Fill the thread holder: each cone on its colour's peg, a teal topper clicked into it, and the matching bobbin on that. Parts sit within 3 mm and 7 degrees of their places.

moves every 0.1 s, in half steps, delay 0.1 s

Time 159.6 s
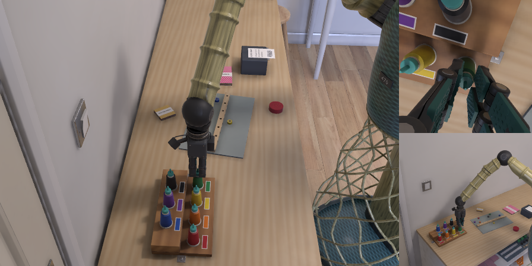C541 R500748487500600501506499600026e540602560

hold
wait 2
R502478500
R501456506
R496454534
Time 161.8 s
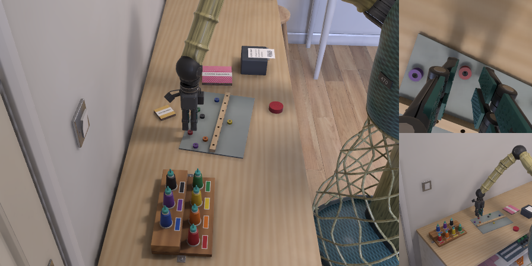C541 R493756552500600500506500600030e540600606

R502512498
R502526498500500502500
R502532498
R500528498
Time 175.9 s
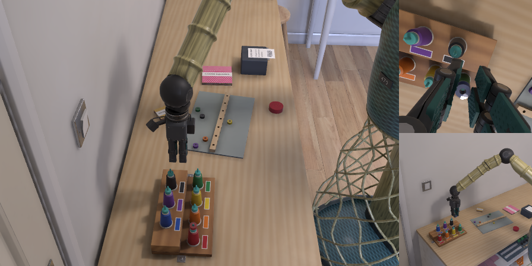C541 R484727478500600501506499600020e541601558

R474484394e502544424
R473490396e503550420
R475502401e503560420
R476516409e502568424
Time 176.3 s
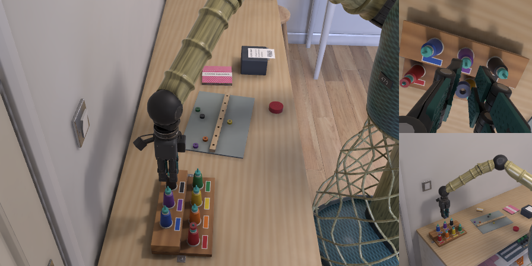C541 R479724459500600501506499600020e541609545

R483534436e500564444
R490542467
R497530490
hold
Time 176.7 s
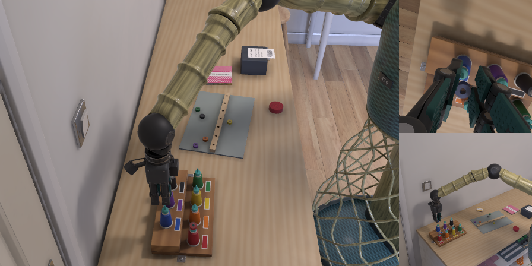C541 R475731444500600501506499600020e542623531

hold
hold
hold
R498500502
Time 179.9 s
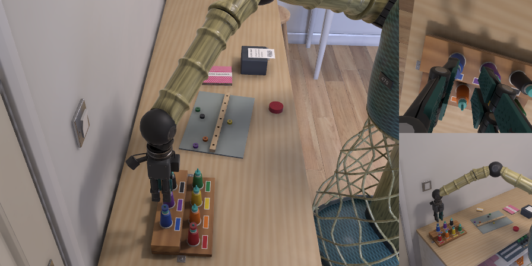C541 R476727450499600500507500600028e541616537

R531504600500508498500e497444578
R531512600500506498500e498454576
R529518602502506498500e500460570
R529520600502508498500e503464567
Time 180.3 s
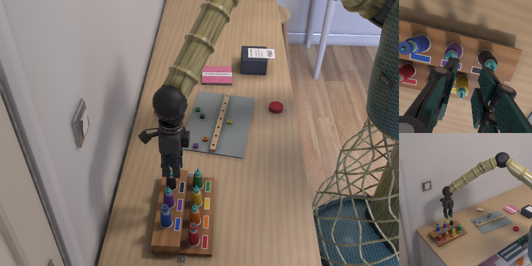C541 R483727471499600500512500599028e542602554

R529520598500508500500e505466565
R529520598500506500500e505468565
R529518600500506498500e507470561
R529518600502508498500e507474559
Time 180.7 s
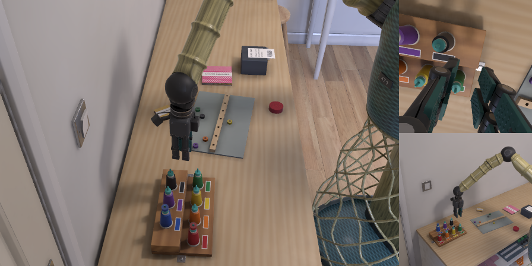C541 R489731493499600500518500598028e542595568

R529520598502508498500
R527518598500506500500
R529520598500506500500
R530524596502508498500e510484553
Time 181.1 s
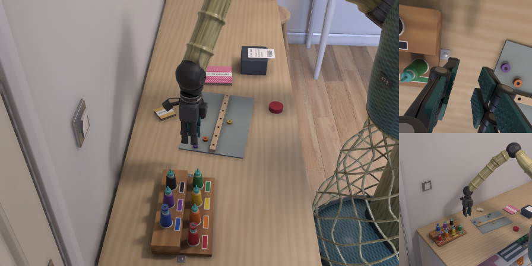C541 R496736517499600500523501597028e545588584

R528532594502508498500e505494549
R524542589500506500500e502500540
R522554577500506500500e493510523
R519564561502506500500e485522506
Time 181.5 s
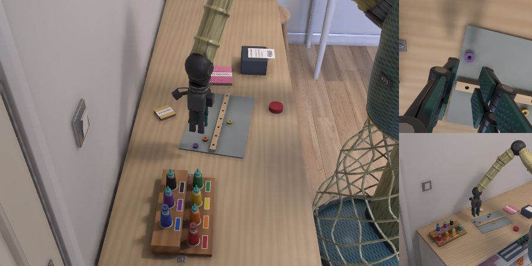C541 R501742535499600500528500596028e546587592

R512562538502504500500e483528492
R504550517e484526484
R502528504500502500500
hold
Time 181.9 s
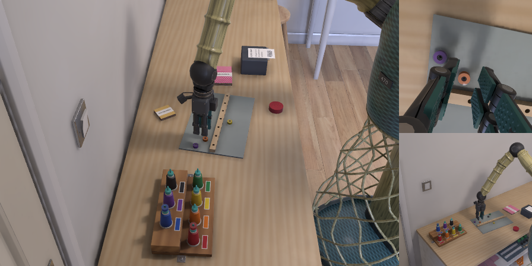C541 R504755544500600500531500595028e543592591

hold
hold
R500500500
hold
R502506500
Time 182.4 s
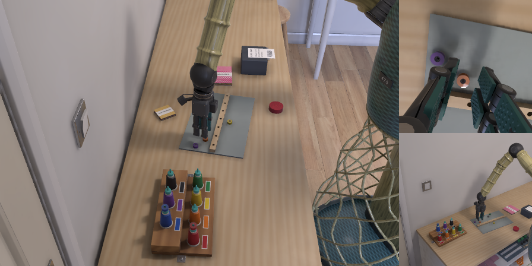C541 R504756544499600500532500595028e542593591

R502518500502500498500
R500528498
R500530498
R502524500
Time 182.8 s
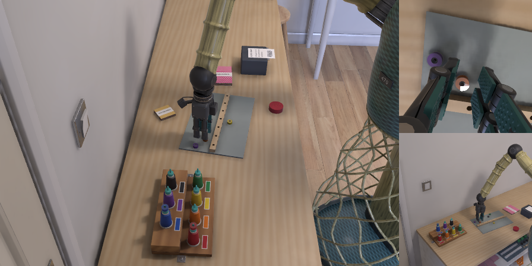C541 R504760544500600501532499595028e540597588

R502516500
hold
R498502498
R500500500500500500489
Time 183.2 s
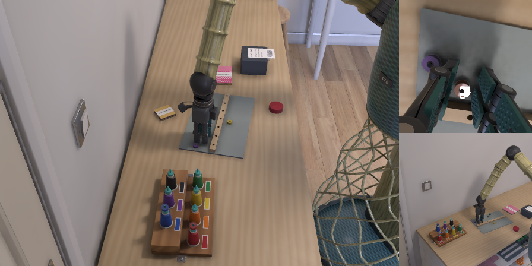C541 R504763544500600501532499595028e539598587

hold
hold
hold
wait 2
R500474498
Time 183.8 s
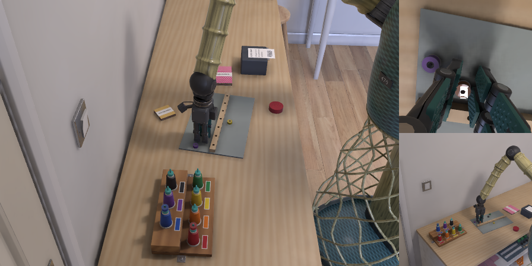C541 R504763544500600501532499595020e539598587

R501446494e519466524
R498428468500498500500
R497428439500494500500
R494440413500492500500
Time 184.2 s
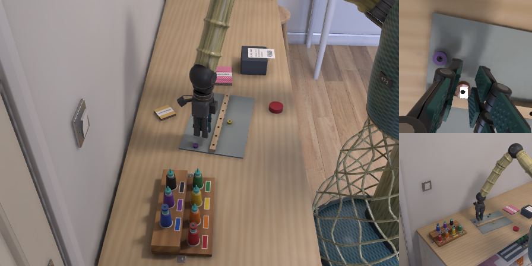C541 R504754541500600501531499595020e542592590

R491456398500492500500e505494458
R490468392500492500500e497506451
R490472392500490500500e496510445
R490474392500490500500e499510441
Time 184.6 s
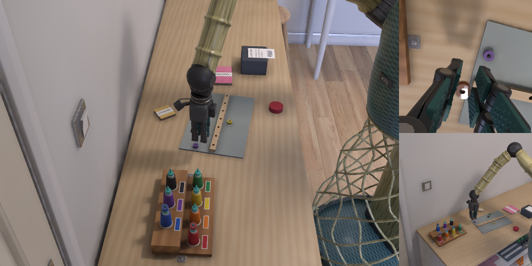C541 R501743518500600501524499597020e544590578

R492476390500492500500e499514439
R492476390500492500500e499516439
R490476390498492502500e501516438
R490476390498490502500e501520438
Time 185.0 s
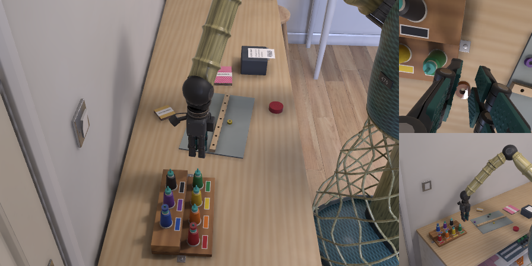C541 R499737494500600502518498598020e544594564

R490476390500490500500e501526438
R490478390500492500500e501528434
R490486390500492500500e502534432
R490498392498492502500e502542430
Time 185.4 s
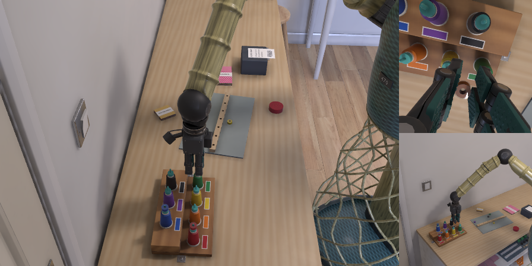C541 R497733473500600502512498599020e544598553

R491514402498492502500e500550432
R493532433500494502500e498548447
R496540461500496502500
R500530486
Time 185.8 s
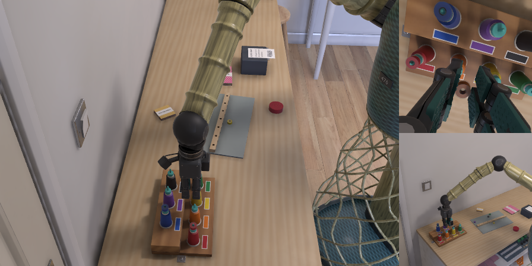C541 R496737452500600502506498600020e544611537

hold
hold
hold
R498506502
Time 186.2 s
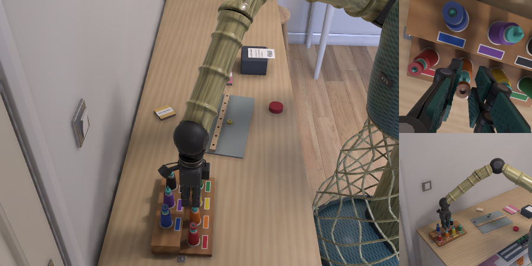C541 R495739451499600501506499600020e544611537

R498512504498500498500
R498514502
R500516502
R500518500
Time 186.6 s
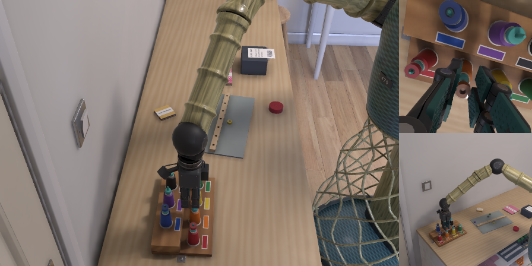C541 R495741452500600501506499600020e543613537

R502518498
R500514500
R500510500
R500504500
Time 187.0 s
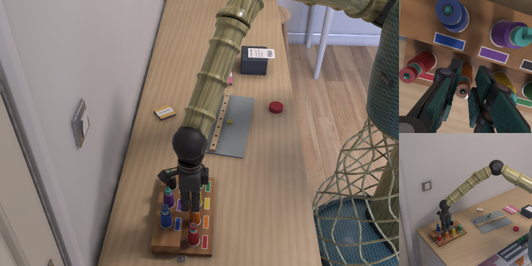C541 R495745452500600501506499600020e542615536

hold
hold
R500502500500500500510
R500502500500500500508
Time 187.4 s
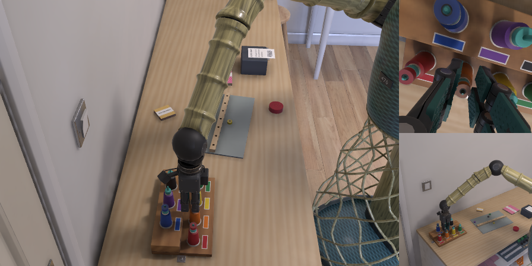C541 R495745452500600501506499600020e542615536

hold
hold
R502498500
hold
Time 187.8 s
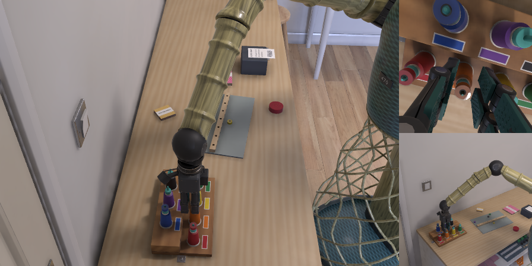C541 R495746452500600501506499600028e542615536

hold
hold
R500476500
R501454508
R502446536e504454539
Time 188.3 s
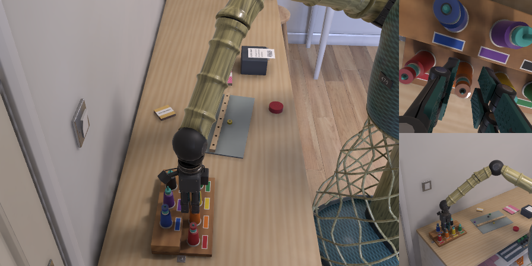C541 R495744452500600501506499600028e542614536

R503454567e499448562
R502472591e496450572
R503490599500500500500e496458574
R505502601e496468574
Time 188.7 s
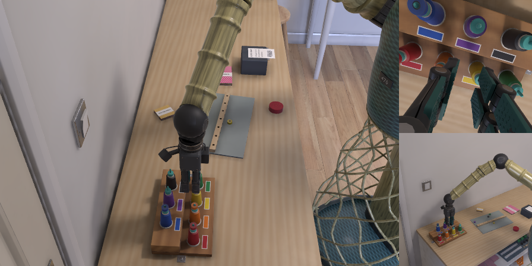C541 R495735464500600500506500600028e543603548

R503506601e496474572
R503508603e496476570
R505510603e498478570
R505510601e500480568
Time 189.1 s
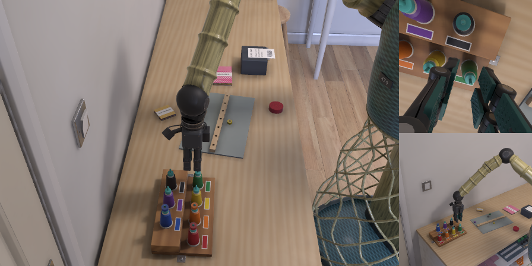C541 R496736489499600500506500600028e542595568

R505512601e500484568
R503512603e502484569
R503516601e503490567
R503522599e501496564
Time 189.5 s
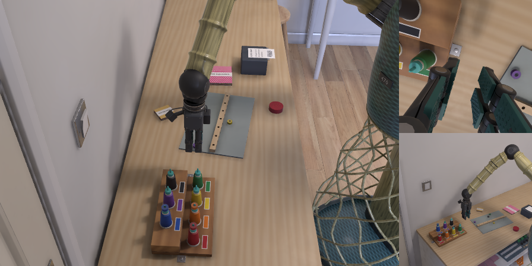C541 R497739512500600500506500600028e543592583

R502532593e498504556
R503548581e492516539
R503560565e485526523
R500560540e483528506
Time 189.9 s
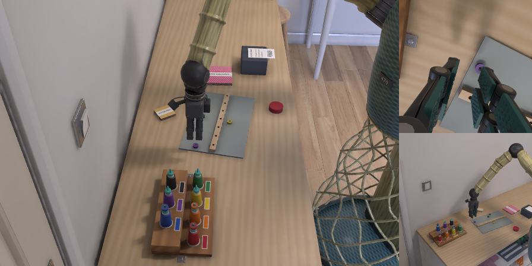C541 R498745529500600500506500600028e542594591

R500548518
R502528504
hold
hold
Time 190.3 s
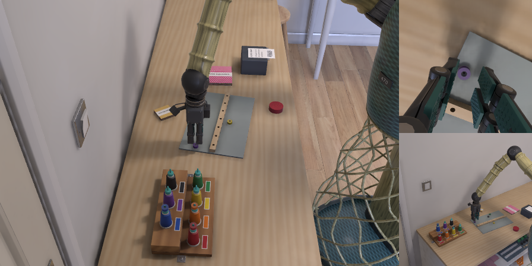C541 R498756534500600501506499600028e539599591

R500498500
R500502500
R500512498
R502524498498500500500
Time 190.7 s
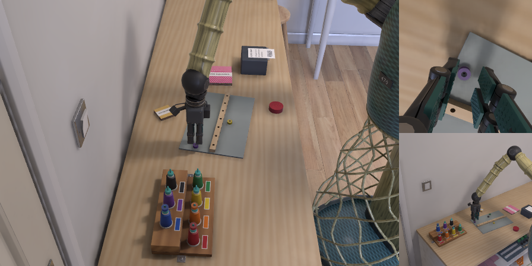C541 R498756535500600501506499600028e538600590

R502530498
R502528500
R500520500
R500512500
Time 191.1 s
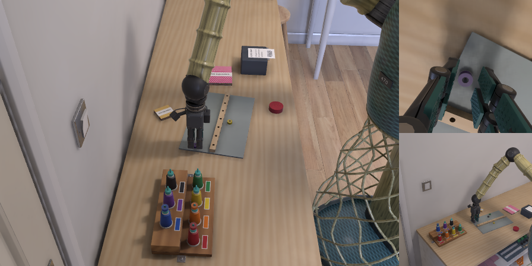C541 R498762534500600500506500600028e537603589

hold
R500502500
R500500500500500500485
hold
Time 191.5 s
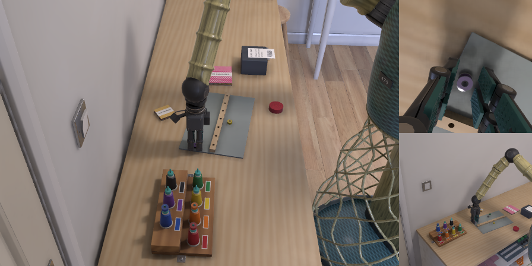C541 R498763534500600500506500600028e536604588

hold
hold
hold
hold
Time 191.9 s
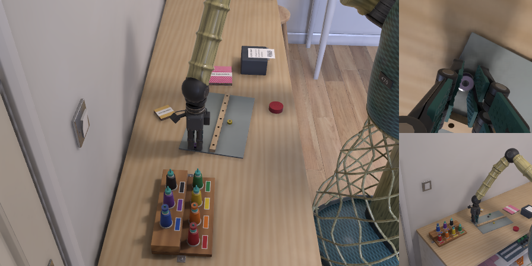C541 R498763534500600500506500600016e536604588

R502474498e509484511
R501448494e516468518
R495428475e519462512
R489422451e516468498
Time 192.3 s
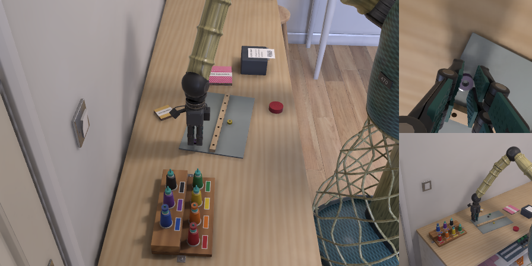C541 R498756533500600500506500600016e538601590

R482430426e513478477
R478442411e504490460
R474452405e500500450
R475458403e498506445
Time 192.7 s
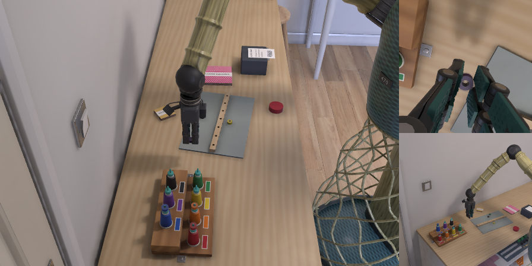C541 R493742517500600500506500600016e541595586

R475462401e498510443
R475460401e498512441
R475460399e501512440
R475462399e501516436
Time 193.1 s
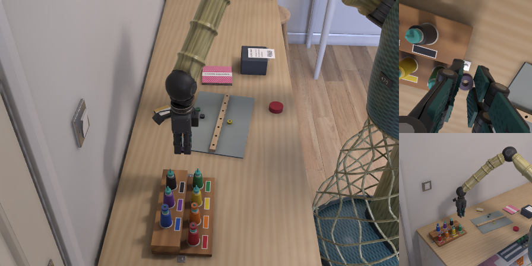C541 R487732493500600500506500600016e540598570

R473464400500500502500e501520434
R473470400e500528432
R475484401e498538427
R476500407e498544429
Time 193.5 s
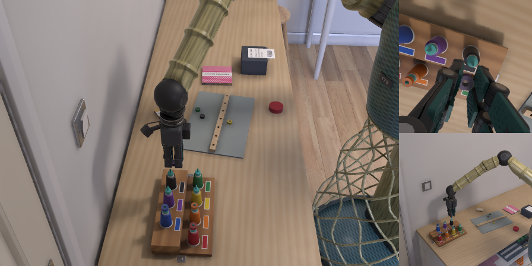C541 R481726471500600500506500600016e540604555

R483522434
R490534463
R495526487
hold
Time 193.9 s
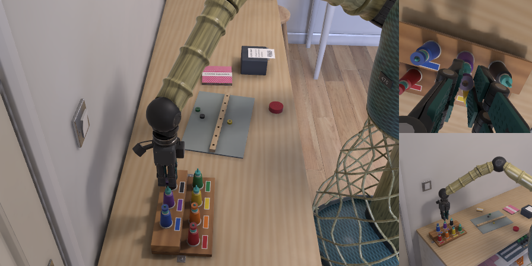C541 R479731461500600500506500600016e540611547

hold
hold
R500508500
R498514500
